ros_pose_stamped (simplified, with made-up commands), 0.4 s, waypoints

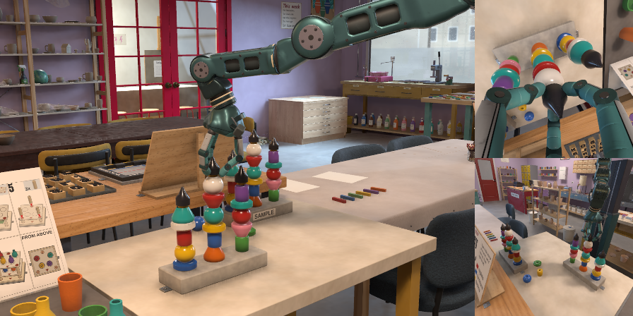R 498 395 270, 14 21 -97, 53 81 25, 27, tips 0 -22 151, 19 11 152, -19 11 152. Base. Camera -710 928 549, 88 -44 -19, -45 -90 -1
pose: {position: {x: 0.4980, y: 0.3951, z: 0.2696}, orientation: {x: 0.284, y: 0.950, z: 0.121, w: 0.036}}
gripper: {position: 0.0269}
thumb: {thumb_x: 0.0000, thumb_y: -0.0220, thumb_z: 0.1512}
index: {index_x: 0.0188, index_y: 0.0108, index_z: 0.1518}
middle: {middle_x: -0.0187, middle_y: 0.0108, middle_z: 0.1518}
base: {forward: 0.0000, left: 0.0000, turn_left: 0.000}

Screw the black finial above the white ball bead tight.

pose: {position: {x: 0.4974, y: 0.3949, z: 0.2709}, orientation: {x: 0.279, y: 0.952, z: 0.124, w: 0.036}}
gripper: {position: 0.0115}
thumb: {thumb_x: 0.0000, thumb_y: 0.0003, thumb_z: 0.1391}
index: {index_x: -0.0088, index_y: -0.0057, index_z: 0.1322}
middle: {middle_x: 0.0088, middle_y: -0.0057, middle_z: 0.1322}
